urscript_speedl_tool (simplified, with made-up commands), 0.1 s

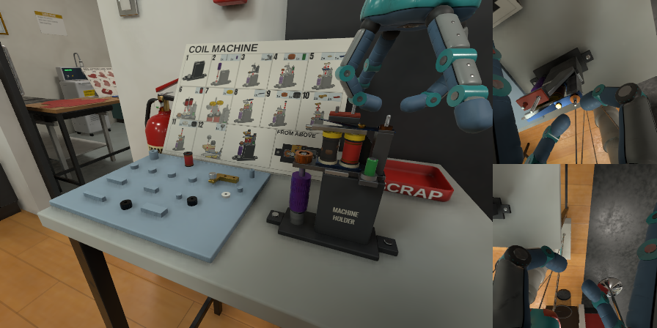R 355 -36 116, 0 100 0, 42 0 -91, 27, tips 0 -20 111, 94 0 110, 0 20 111, -94 0 110. L 147 45 231, 0 100 -1, 100 0 -8, 20, tips 0 16 111, 95 0 110, 0 -17 111, -97 0 108. Base. Head 22 24. Camera 216, 0 41 91, 100 0 0

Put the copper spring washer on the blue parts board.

right: speedl(in_tool([0.000, 0.000, 0.000, 0.00, 0.00, 0.00]), a=5)
right: rq_move(201)
right: set_thumb([0.000, 0.000, 0.000])
right: set_index([0.000, 0.000, 0.000])
right: set_middle([0.000, 0.000, 0.000])
right: set_ring([0.000, 0.000, 0.000])
left: speedl(in_tool([0.000, -0.005, 0.015, 0.00, 0.00, 0.00]), a=5)
left: rq_move(215)
left: set_thumb([0.000, 0.000, 0.000])
left: set_index([0.000, 0.000, 0.000])
left: set_middle([0.000, 0.000, 0.000])
left: set_ring([0.000, 0.000, 0.000])
set_base([0.000, 0.000, 0.00])
set_head([0.00, 0.00])
